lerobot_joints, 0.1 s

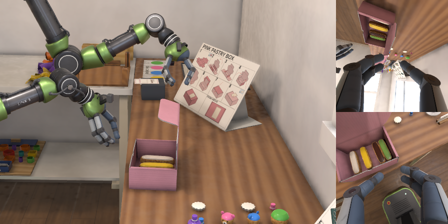R joints -31 -25 128 3 -53 130, 412 -90 1016, 51 -21 -83, -38 -92 0, 35, tips 0 -27 146, 12 26 146, -12 26 147. L joints 8 17 101 33 -74 -157, 632 144 1136, 7 -69 -72, 99 16 -5, 34, tips 0 26 146, 12 -25 146, -12 -25 147. Torso joints 776. Base. Camera 530 -1617 1690, 3 93 -36, 100 -3 3
{"right_j1.pos": -31.2, "right_j2.pos": -24.7, "right_j3.pos": 127.7, "right_j4.pos": 2.7, "right_j5.pos": -52.7, "right_j6.pos": 130.2, "right_grip.pos": 28, "right_thumb_x.pos": 0.0, "right_thumb_y.pos": -26.7, "right_thumb_z.pos": 145.9, "right_index_x.pos": 11.5, "right_index_y.pos": 25.7, "right_index_z.pos": 146.5, "right_middle_x.pos": -11.5, "right_middle_y.pos": 26.0, "right_middle_z.pos": 146.6, "left_j1.pos": 8.2, "left_j2.pos": 17.4, "left_j3.pos": 100.9, "left_j4.pos": 33.1, "left_j5.pos": -74.1, "left_j6.pos": -157.5, "left_grip.pos": 27, "left_thumb_x.pos": 0.0, "left_thumb_y.pos": 26.0, "left_thumb_z.pos": 145.7, "left_index_x.pos": 11.5, "left_index_y.pos": -25.0, "left_index_z.pos": 146.5, "left_middle_x.pos": -11.5, "left_middle_y.pos": -24.9, "left_middle_z.pos": 147.0, "t1.pos": 776.5, "forward.pos": 0.0, "left.pos": 0.0, "turn_left.pos": 0.0}

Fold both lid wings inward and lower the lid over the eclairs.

{"right_j1.pos": -31.9, "right_j2.pos": -25.1, "right_j3.pos": 127.4, "right_j4.pos": 1.5, "right_j5.pos": -52.2, "right_j6.pos": 125.4, "right_grip.pos": 28, "right_thumb_x.pos": 0.0, "right_thumb_y.pos": -26.8, "right_thumb_z.pos": 145.9, "right_index_x.pos": 11.5, "right_index_y.pos": 25.3, "right_index_z.pos": 147.0, "right_middle_x.pos": -11.5, "right_middle_y.pos": 25.0, "right_middle_z.pos": 146.6, "left_j1.pos": 8.3, "left_j2.pos": 16.6, "left_j3.pos": 99.4, "left_j4.pos": 33.5, "left_j5.pos": -72.3, "left_j6.pos": -158.9, "left_grip.pos": 27, "left_thumb_x.pos": 0.0, "left_thumb_y.pos": 25.9, "left_thumb_z.pos": 145.7, "left_index_x.pos": 11.5, "left_index_y.pos": -24.8, "left_index_z.pos": 146.9, "left_middle_x.pos": -11.5, "left_middle_y.pos": -24.7, "left_middle_z.pos": 147.1, "t1.pos": 776.4, "forward.pos": 0.0, "left.pos": 0.0, "turn_left.pos": 0.0}
